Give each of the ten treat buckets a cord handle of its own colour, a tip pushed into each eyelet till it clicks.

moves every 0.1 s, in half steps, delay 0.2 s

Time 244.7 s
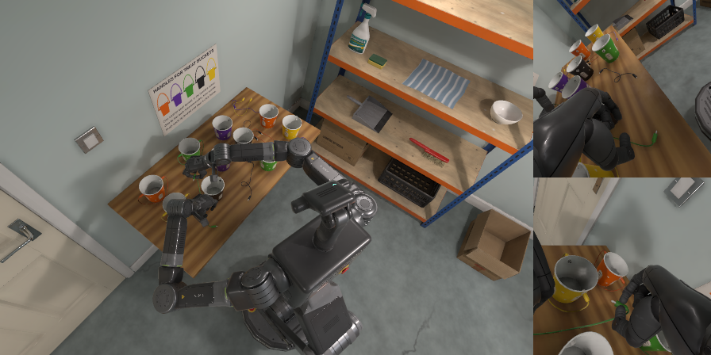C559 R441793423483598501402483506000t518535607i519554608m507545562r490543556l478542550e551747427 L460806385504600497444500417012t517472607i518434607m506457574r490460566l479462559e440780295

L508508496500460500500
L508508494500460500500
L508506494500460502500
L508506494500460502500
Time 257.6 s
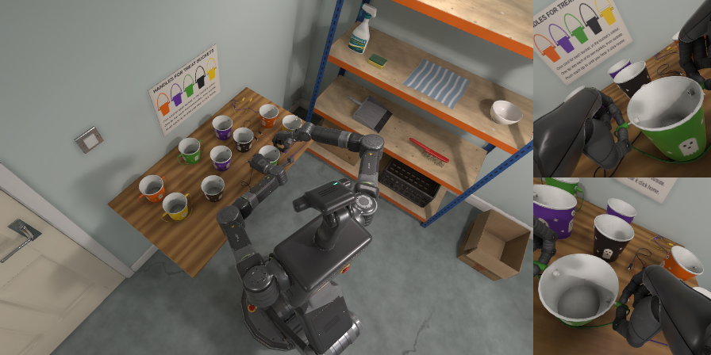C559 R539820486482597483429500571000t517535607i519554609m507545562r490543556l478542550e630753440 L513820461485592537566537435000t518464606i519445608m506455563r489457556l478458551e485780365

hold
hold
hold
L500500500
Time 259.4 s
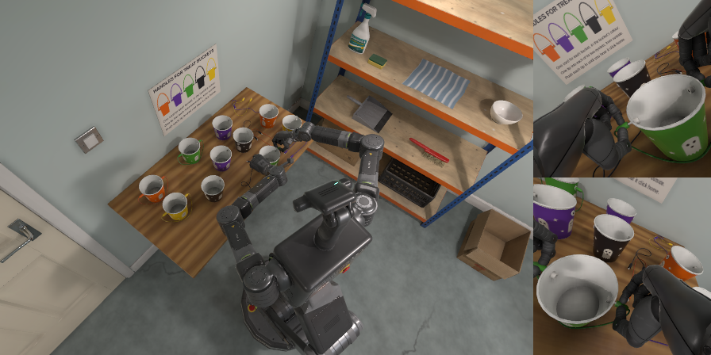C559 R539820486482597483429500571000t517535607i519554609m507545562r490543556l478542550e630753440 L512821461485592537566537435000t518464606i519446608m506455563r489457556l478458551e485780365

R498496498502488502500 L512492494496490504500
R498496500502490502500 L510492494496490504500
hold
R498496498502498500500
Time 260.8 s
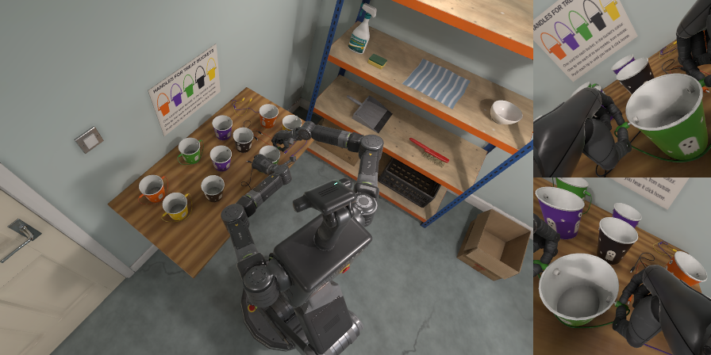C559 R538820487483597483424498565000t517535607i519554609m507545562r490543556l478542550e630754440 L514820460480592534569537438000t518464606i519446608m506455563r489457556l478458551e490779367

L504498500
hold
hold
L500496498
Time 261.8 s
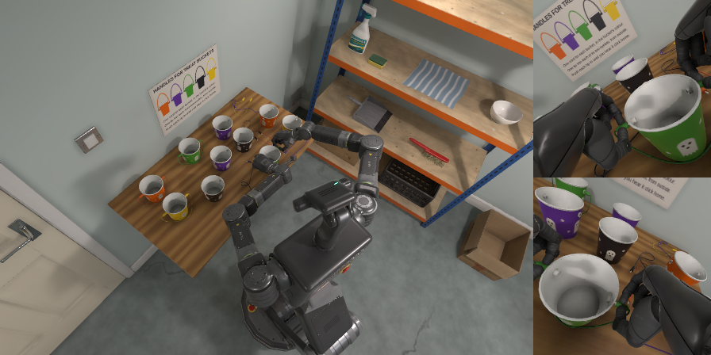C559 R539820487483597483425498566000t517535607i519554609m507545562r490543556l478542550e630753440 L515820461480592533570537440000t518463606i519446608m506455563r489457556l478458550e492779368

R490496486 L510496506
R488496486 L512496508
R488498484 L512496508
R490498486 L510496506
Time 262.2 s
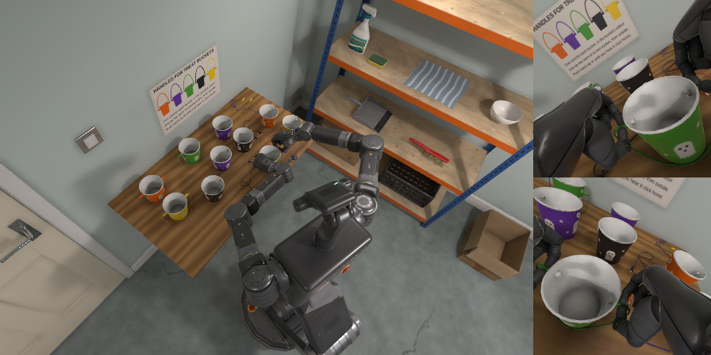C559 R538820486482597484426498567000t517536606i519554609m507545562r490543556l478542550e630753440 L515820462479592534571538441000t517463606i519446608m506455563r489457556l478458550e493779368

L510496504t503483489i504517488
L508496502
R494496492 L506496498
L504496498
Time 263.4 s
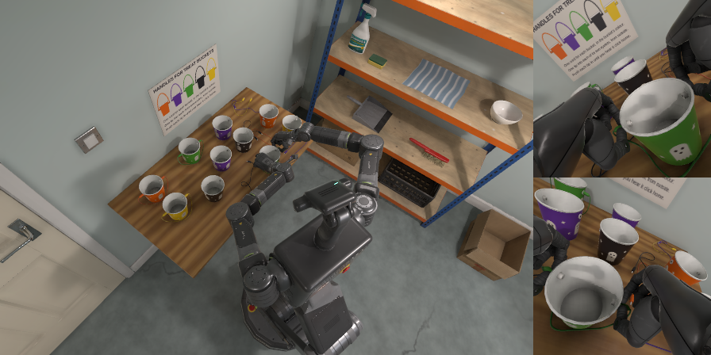C559 R537820485482597483426498567000t516536606i519554609m507545562r490543556l478542550e630753440 L516820462479592534571538441000t516463606i519445608m506455563r489457556l478458551e494779369

hold
hold
hold
hold
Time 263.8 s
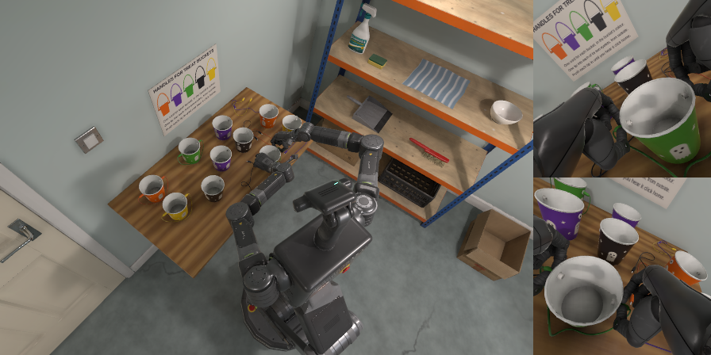C559 R537820485482597483426498567000t517536606i519554609m507545562r490543556l478542550e630753440 L516820462479592534571538441000t516463606i519445608m506455563r489457556l478458551e494779369

hold
hold
hold
hold
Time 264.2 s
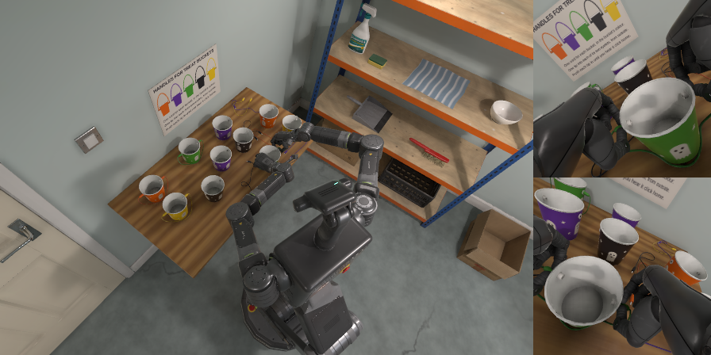C559 R537820485482597483426498567000t517536606i519554609m507545562r490543556l478542550e630753440 L516820462479592534571538441000t516463606i519445608m506455563r489457556l478458550e494779369

hold
hold
hold
hold
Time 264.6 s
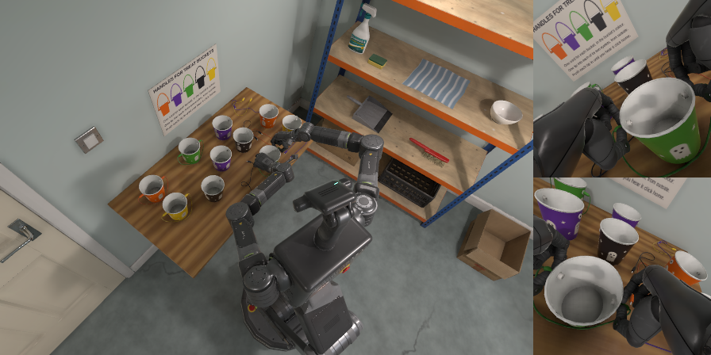C559 R537820485482597483426498567000t517536606i519554609m507545562r490543556l478542550e630753440 L516820462479592534571538441000t516463606i519445608m506455563r489457556l478458550e494779369

hold
Rt504515493i504481483
hold
hold
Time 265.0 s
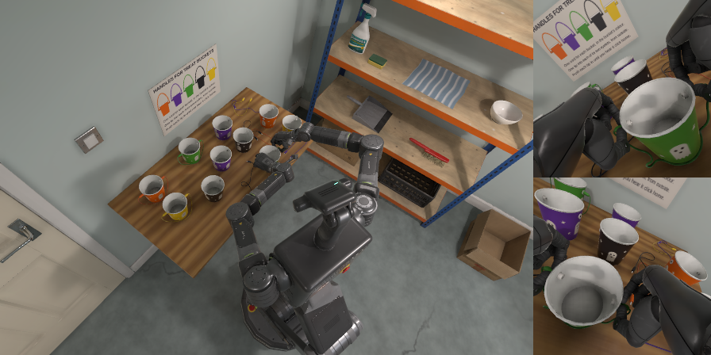C559 R537820485482597483426498567000t517536606i519554609m507545562r490543556l478542550e630753440 L516820462479592534571538441000t516463606i519445608m506455563r489457556l478458551e494779369

hold
hold
hold
hold
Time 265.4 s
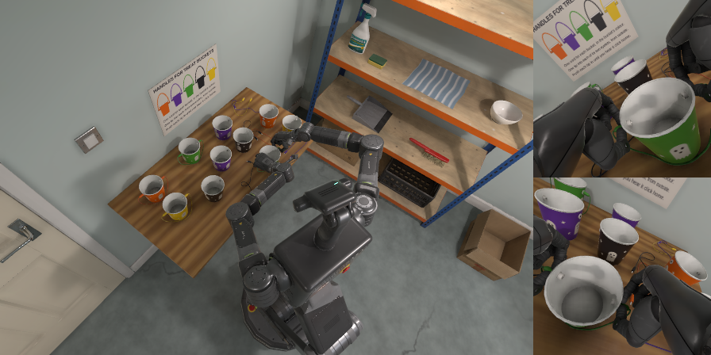C559 R537820485482597483426498567000t517536606i519554609m507545562r490543556l478542550e630753440 L516820462479592534571538441000t516463606i519445608m506455563r489457556l478458551e494779369

hold
hold
hold
hold
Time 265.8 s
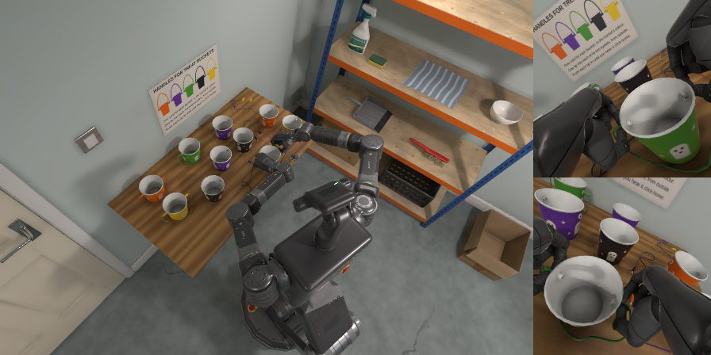C559 R537820485482597484426498567000t517536606i519554609m507545562r490543556l478542550e630753440 L516820462479592534571538441000t516463606i519445608m506455563r489457556l478458551e494779369

hold
hold
hold
hold
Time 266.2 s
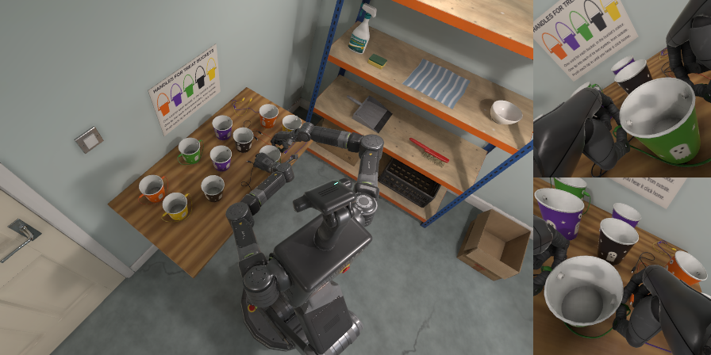C559 R537820485482597484426498567000t517536606i519554609m507545562r490543556l478542550e630753440 L516820462479592534571538441000t516463606i519445608m506455563r489457556l478458550e494779369

hold
hold
hold
hold
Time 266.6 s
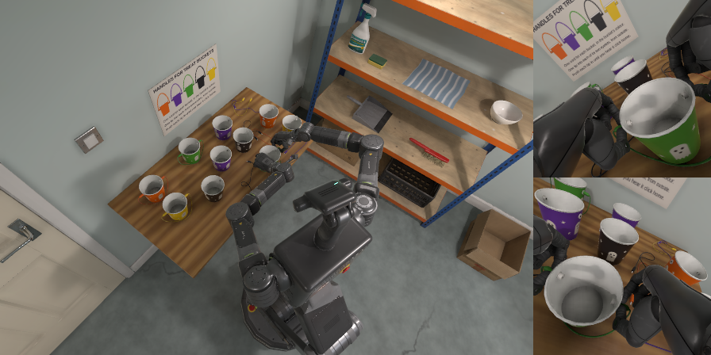C559 R537820485482597483426498567000t518536606i519554609m507545562r490543556l478542550e630753440 L516820462479592534571538441000t516463606i519445608m506455563r489457556l478458550e494779369

hold
hold
hold
hold
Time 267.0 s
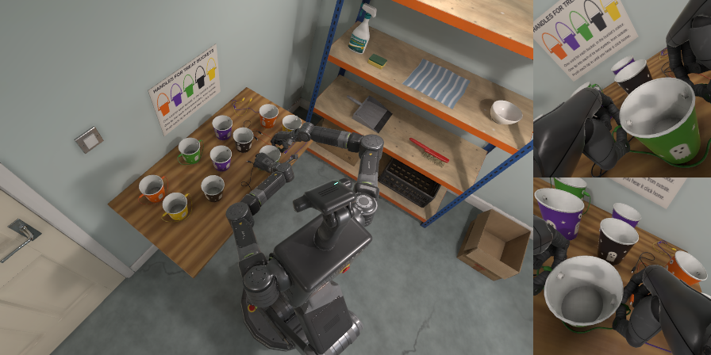C559 R537820485482597484426498567000t518536606i519554609m507545562r490543556l478542550e630753440 L516820462479592534571538441000t516463606i519445608m506455563r489457556l478458550e494779369

hold
hold
hold
hold
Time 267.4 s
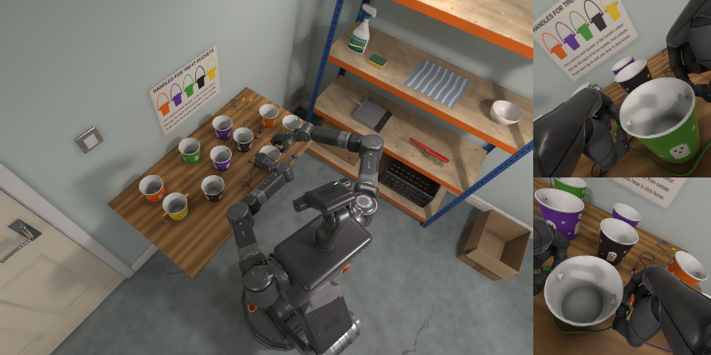C559 R537820485482597484426498567000t518536606i519554609m507545562r490543556l478542550e630753440 L516820462479592534571538441000t516463606i519445608m506455563r489457556l478458550e494779369

hold
hold
hold
hold
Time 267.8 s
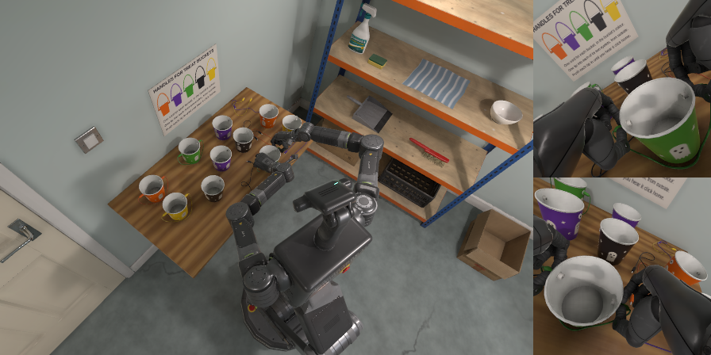C559 R537820485482597483426498567000t518536606i519554609m507545562r490543556l478542550e630753440 L516820462479592534571538441000t516463606i519445608m506455563r489457556l478458550e494779369

hold
Rt504515493i505481482
hold
hold
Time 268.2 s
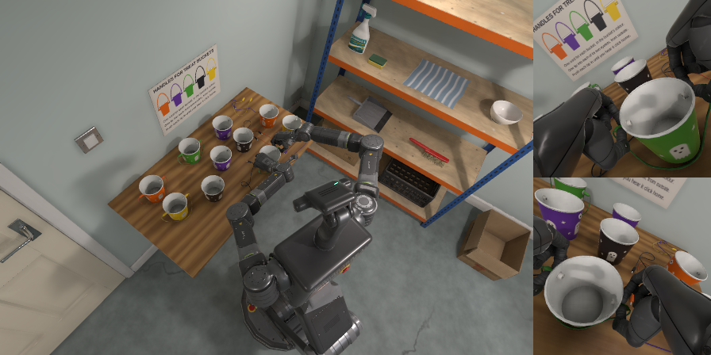C559 R537820485482597483426498567000t518536606i519554609m507545562r490543556l478542550e630753440 L516820462479592534571538441000t516463606i519445608m506455563r489457556l478458550e494779369

hold
hold
hold
Rt502508497i503489492 Lt502491496i502510495
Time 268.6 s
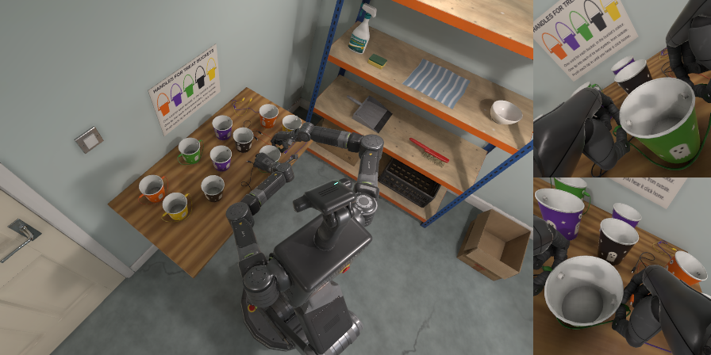C559 R537820485482597483426498567000t518535607i519554609m507545562r490543556l478542550e630753440 L516820462479592534571538441000t516463606i519445608m506455563r489457556l478458550e494779369

Rt500501500i500499500 Lt501500500i500501500
Rt500499500i500501500 Lt500501500i500499500
Rt500498500i500502500 Lt500502499i499498499
Rt501497499i500502499 Lt500502500i500498499
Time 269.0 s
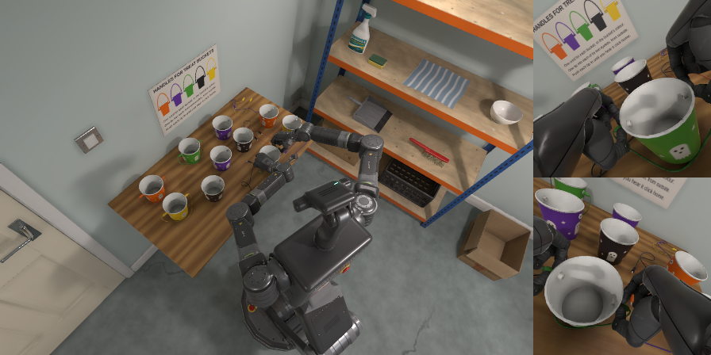C559 R537820485482597483426498567000t518535607i519554609m507545562r490543556l478542550e630753441 L516820462479592534571538441000t515463606i519445609m506455563r489457556l478458550e494779369

Rt500496501i499503500 Lt500503501i500498499
Rt500492501i499510499m500499504r500498504l501498503 Lt501508502i499491500m500501504r500502504l500502503
Rt499494501m500499506r500499504l500499503 Lt501506501i499492500m500501507r500501504
Rt499498499m500500507r500498507l501498506 Lt501503500m500502507r500502507l501502506
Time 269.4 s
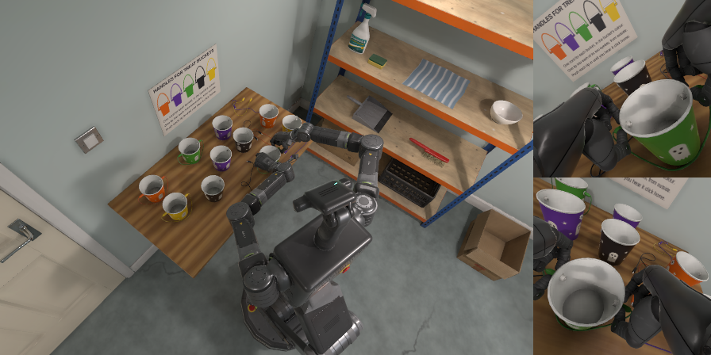C559 R537820485482597483426498567003t518532607i518557609m507545562r490543556l478542550e630753441 L517820463480592534571538441002t515466606i518442608m506455563r489457556l478458550e495779369

Rm500500506l500499503 Lt501500499m500500506l501500504
Rm499500506r500500503 Lm500500504r500500504l501500502
Rr500500502l500500502 Lm500499503r500500502l500500502
Rr500500502 L498496496t501500500r500500502
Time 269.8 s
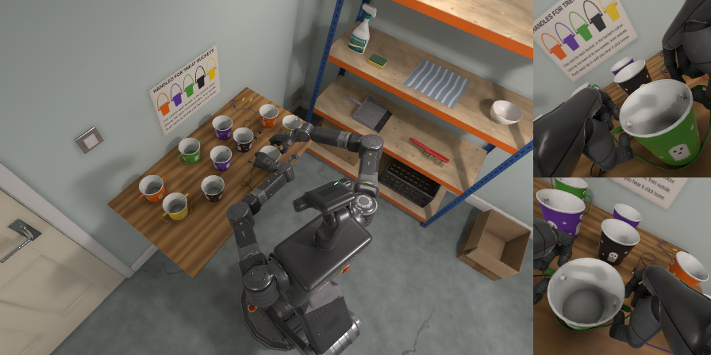C559 R537820485482597483426498567012t517528607i518565608m507544570r490541562l478540556e630753441 L517820463480592534571538441011t516472607i517434608m506457571r490459562l478460556e495779369

R500496498m500500501r500500502 L498492496
R500492498r500500502l501500502 L498482496r500500502l501500501
R502486500 L498470494l501500501e492484506
R502480500 L494458488498502500500e478478504
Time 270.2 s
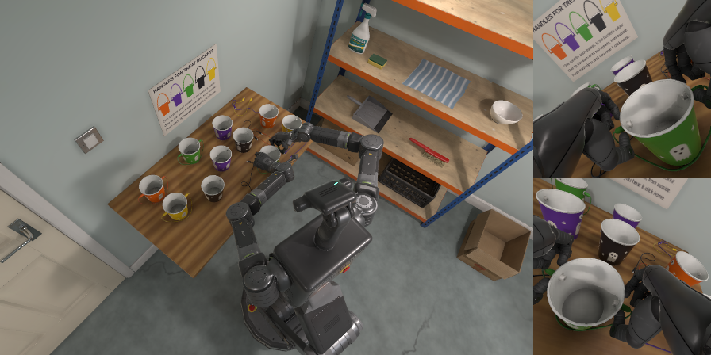C559 R537820485482597483426498567012t517528606i518566608m506544574r490541565l478540558e630753441 L516819463480592534571538441011t517472606i517434608m506456574r490459565l478460558e494779369

R502472500e504486500 L486446482498506500500
R502464498e504484500 L474442472498512500500
R500456498e506482500 L461446459496520500500e418474477
R498456492 L449460443492526502500e399476462
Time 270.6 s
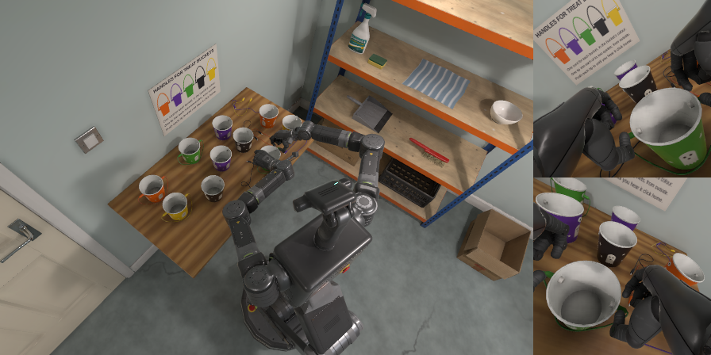C559 R537817485482597483426498567012t517528606i518566608m506544574r490541566l479540559e631752441 L515812461480592533570537439011t518472606i517434608m506456574r490459566l479460559e490775369

R494454484502498498500 L439472433490532502500e389480444
R488458472502496498500 L435480427490536502500e387484428
R481466460502494498500 L431482423490538500500e391482416
R475472450504494498500 L431482423490540500500e396478406
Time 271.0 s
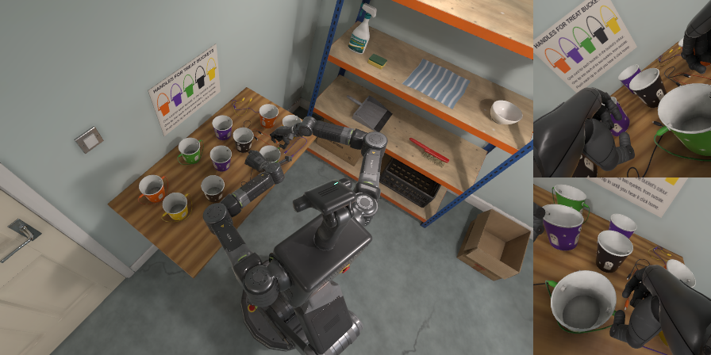C559 R537808484483597484426498567012t517528606i518566608m506544574r490541566l479540559e632748440 L506804451485593533558535427011t518472606i517434608m506456574r490459566l479460559e471771361

R471478444504494496500 L431482425490540502500e406470402
R469480443504494496500 L433484425490540502500e416466397
R469480443504494498500 L433484425490538502500
R469480443504492498500 L431482425490538500500
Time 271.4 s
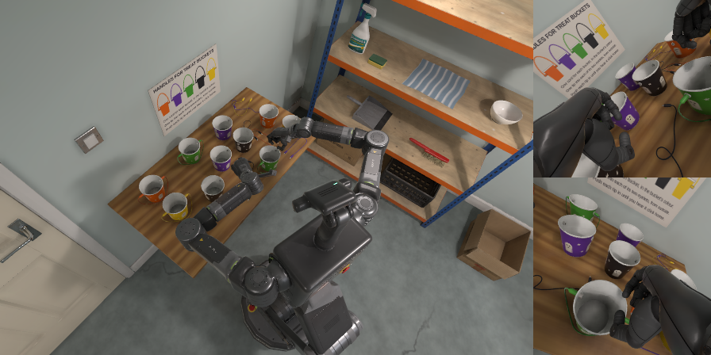C559 R532803476485598485423498564012t517528606i518566608m506544574r490541566l479540559e632746440 L493801436492595530536531412011t518472606i517434608m506456574r490459566l479460559e450767343

R469480443504492496500 L431484423490540500500
R469480443504494496500 L431484425490540500500
R469482441502494496500 L431488425490540502500
R469488441502494498500 L431492427490538502500
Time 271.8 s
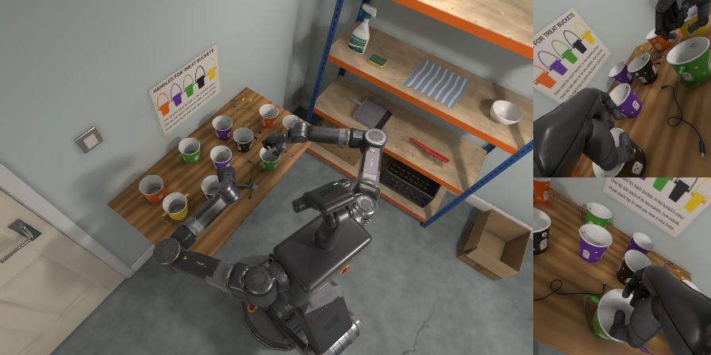C559 R526799464488599488420498560012t517528606i518566608m506544574r490541566l479540559e628744442 L478798420498597524508524403011t518472606i517434608m506456574r490459566l479460559e435757316

R469494441504492498500 L431496425488538502500
R469500443504492496500e468494509 L431498425488538500500
R469504443504492496500e464494509 L433498427490538500500
R471508442504494496500e464498509 L433500427490540500500
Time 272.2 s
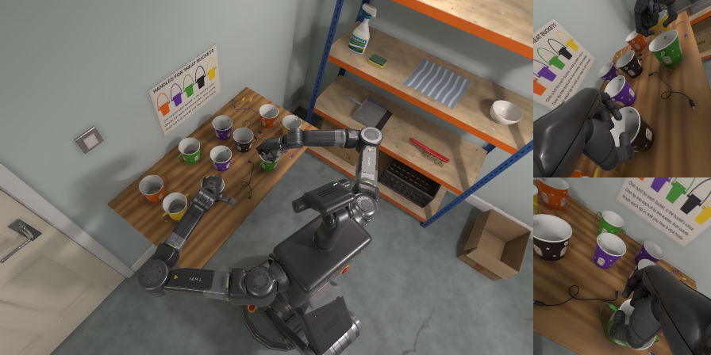C559 R520797454490599489418498557012t517528606i518566608m506544574r490541566l479540559e624744443 L466797407501598517485517403011t518472606i517434608m506456574r490459566l479460559e432752302

R471510442504494498500e458502507 L433500427490540502500
R469510441504494498500 L435500425490540502500
R471510442504494498500 L437498427490540502500
R471514440502492496500 L437502425488540502500
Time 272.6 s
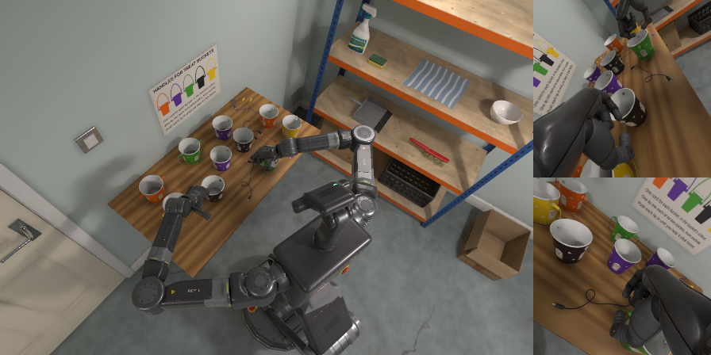C559 R514799443493599491415499553012t517528606i518566608m506544574r490541566l479540559e616743445 L453797392504599510460511409011t518472606i517434608m506456574r490459566l479460559e432749289

R471512442502492496500 L437500427490540502500
R473510444504494498500 L441500431490538502500
R477508452504494498500 L447500439490534502500
R483506462 L459498451492526502500
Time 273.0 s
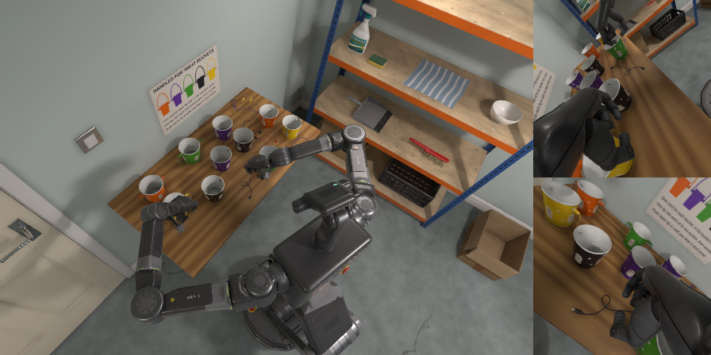C559 R508802431496600493413500548012t517528606i518566608m506544574r490541566l479540559e607745446 L440797377505600503437505422011t518472606i517434608m506456574r490459566l479460559e433750284

R488504474e472498500 L471498464494518502500e498492504
R496502484502498500500 L486498480496512502500
R500500494 L496498492
L502498498
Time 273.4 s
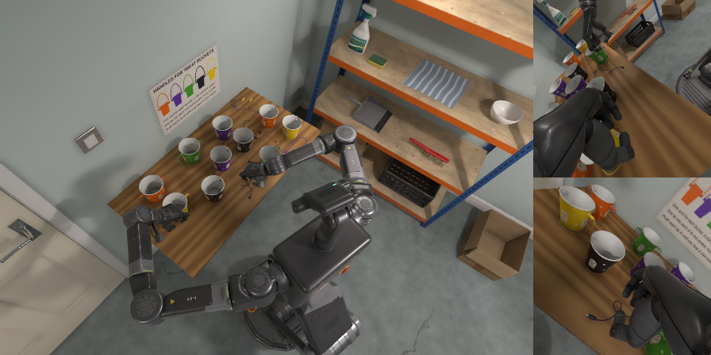C559 R503804423497600495411500546012t517528606i518566608m506544574r490541566l479540559e599745446 L430798366504600497423501436011t518472606i517434608m506456574r490459566l479460559e433749283

R502498500 L502498500
hold
hold
hold
R504498500 L504498502
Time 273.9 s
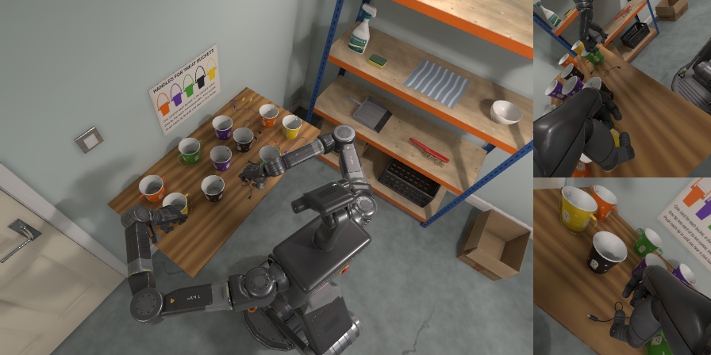C559 R503804423497600496411500545012t517528606i518566608m506544574r490541566l479540559e599745446 L430798366503600496422500437011t518472606i517434608m506456574r490459566l479460559e433749283

R506498502
hold
L504498500
hold
hold
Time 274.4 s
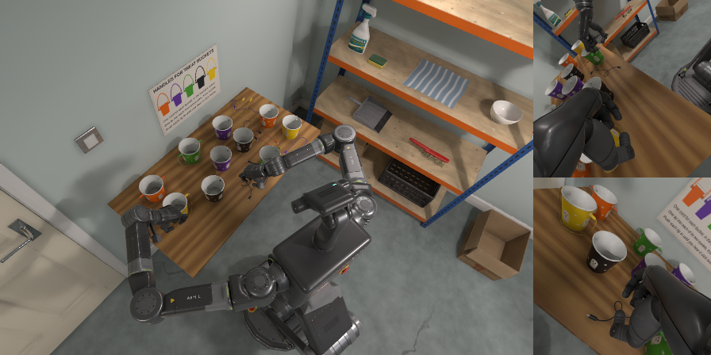C559 R504804423497600496411500545012t517528606i518566608m506544574r490541566l479540559e599745446 L430798366503600496422500437011t518472606i517434608m506456574r490459566l479460559e433749284

R502520500
R502544500500498500500
R502574498
R502592498500496500500
R504602498e494556492
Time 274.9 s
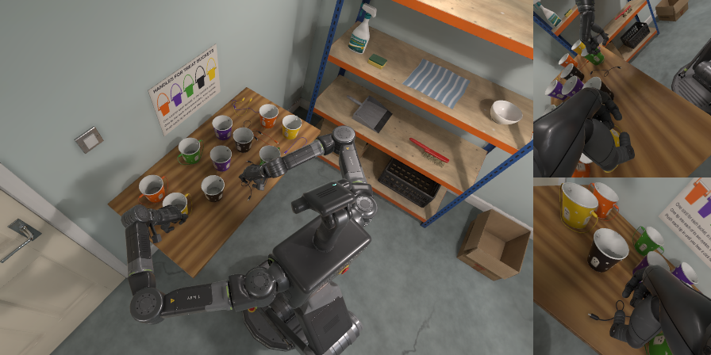C559 R503808423498600496411500545012t517528606i518566608m506544574r490541566l479540559e599748446 L430798366503600496422500437011t518472606i517434608m506456574r490459566l479460559e433749284

R502598500500498502500e492554490
R502582498500498502500e492546490
R502566498
R502542500
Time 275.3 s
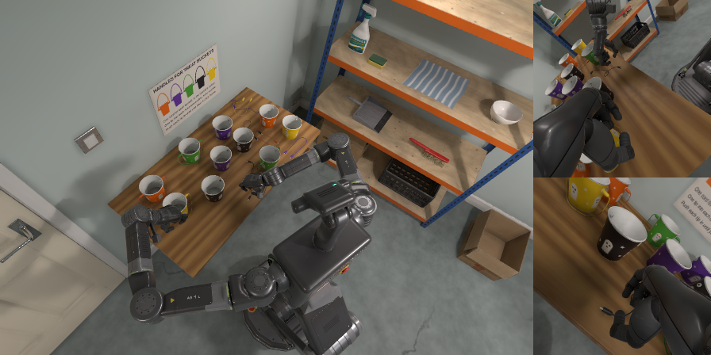C559 R503829423498600495410500543012t517528606i518566608m506544574r490541566l479540559e597761444 L430798366503600497422500437011t518472606i517434608m506456574r490459566l479460559e433749284

R504528500
R502514500
R502510500
hold
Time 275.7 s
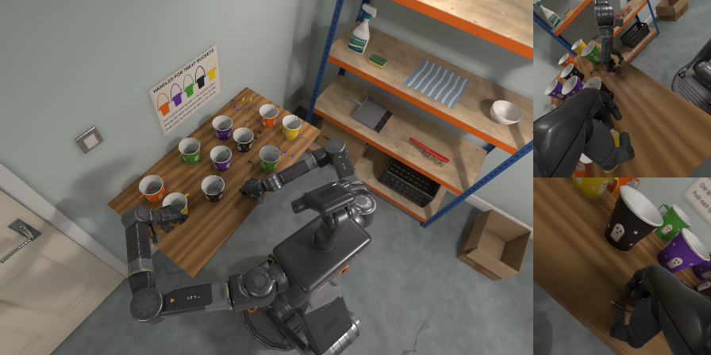C559 R503837423498600495410500543012t517528606i518566608m506544574r490541566l479540559e597765443 L430798366503600496422500437011t518472606i517434608m506456574r490459566l479460559e433749284

hold
hold
Rt500503500i500497500
Rt500505500i500495500
Ri500495500
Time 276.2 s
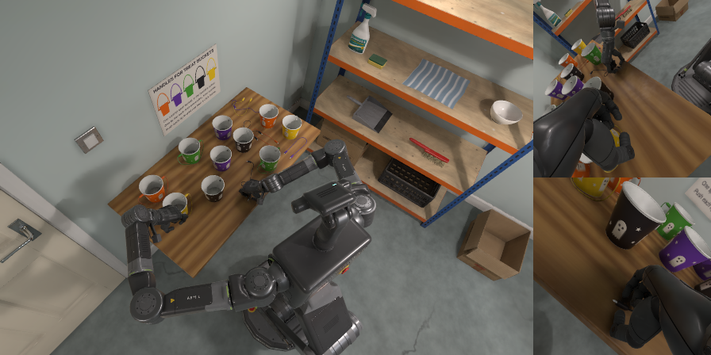C559 R503839423498600495410500543011t517528606i518565608m506544574r490541566l479540559e597766442 L430798366503600496422500437011t518472606i517434608m506456574r490459566l479460559e433749284

Ri501495500
Ri501495500
Rt501502500i501495500
Rt500502500i500495500
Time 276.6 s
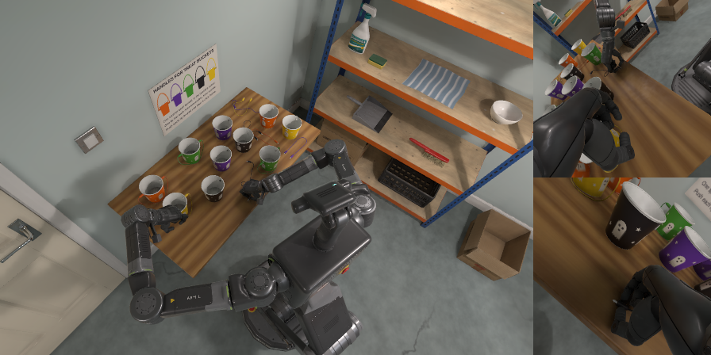C559 R503839423498600496410500543004t517533606i518560608m506544574r490541566l479540559e597766442 L430798366503600496422500437011t518472606i517434608m506456574r490459566l479460559e433749284

Rt500503500i500495500
Rt500503500i501495500
Rt500500499i500498498
Rt501502498i501496497m500500497r500500497l500500498
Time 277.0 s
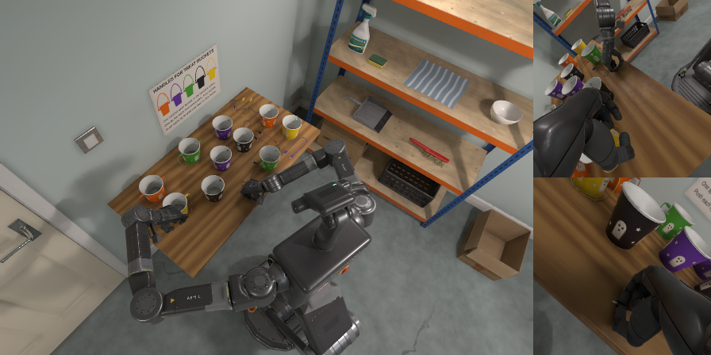C559 R503839423498600496410500543000t517535607i519555609m506544574r490541566l479540559e597766442 L430798366503600496422500437011t518472606i517434608m506456574r490459566l479460559e433749284

hold
Rt500505498i501496498m500500497r500500497l501500497
Rm500500497r500500497
Rm500500497l501501498
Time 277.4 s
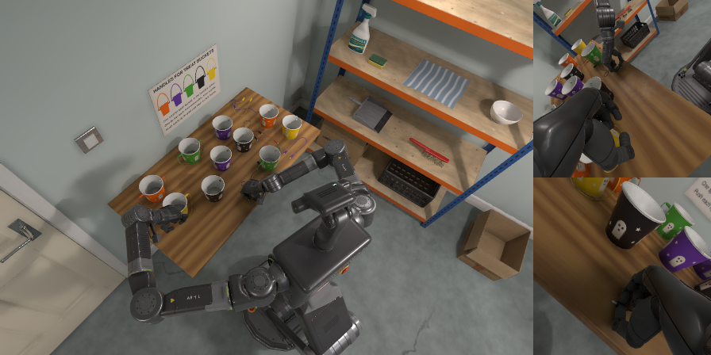C559 R503839423498600496410500543000t518534606i519554608m506544571r490541563l479540557e597766442 L430798366503600496422500437011t518472606i517434608m506456574r490459566l479460559e433749284

Ri500495497m500500497r500500497l500500498
hold
Rm500500497r500500497l500500498
hold
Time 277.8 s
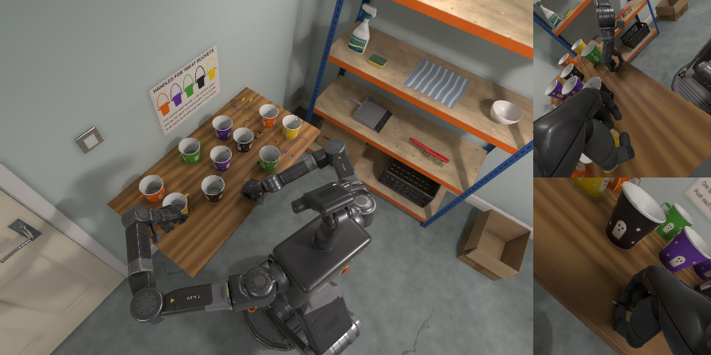C559 R503839423498600496410500543000t518535606i519555608m506544568r490541561l479540555e597766442 L430798366503600496422500437011t518472606i517434608m506456574r490459566l479460559e433749284

Rt501508496i502492495m500501498r500501498l500501499
R502496500t502512493i503488492l500501499
R502490500t502514492i503486491m500501499r500501499l500501499
R502484500m500500498r500501498l500501499
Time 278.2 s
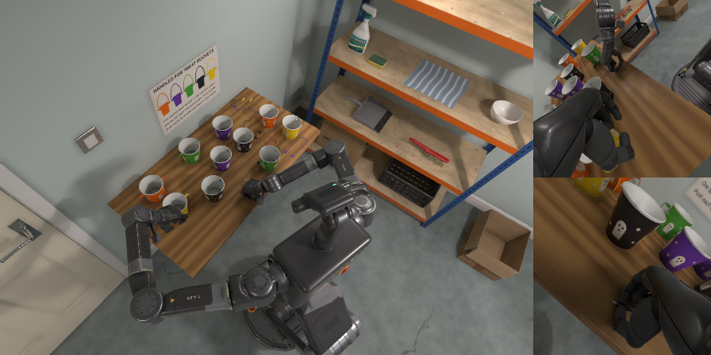C559 R503839423498600496410500543000t518535606i519555608m506544565r490541558l478541553e597766442 L430798366503600496422500437011t518472606i517434608m506456574r490459566l479460559e433749284

R502474502m500500498l500501499
R500462506502502502500r500501499
R496446508502502504500t501515492e504470508
R494432512504502506500e504462508
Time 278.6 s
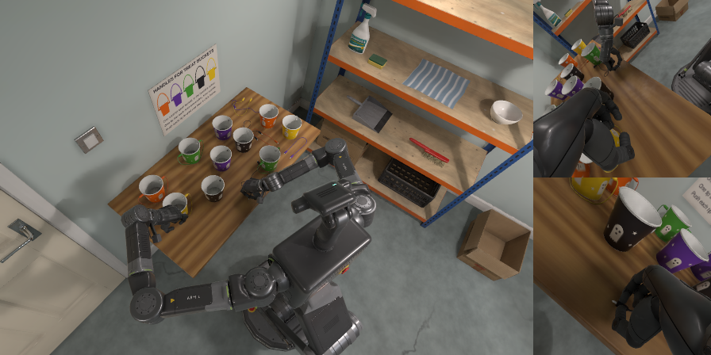C559 R503835423498600496410500543000t518535606i519554609m506545563r490542557l478542552e597764443 L430798366503600496422500437011t518472606i517434608m506456574r490459566l479460559e433749284

R494420516504504506500e506458508
R494414520506504508500e512458508
R492410526506506508500e508460506
R491412532508506510500e512458506
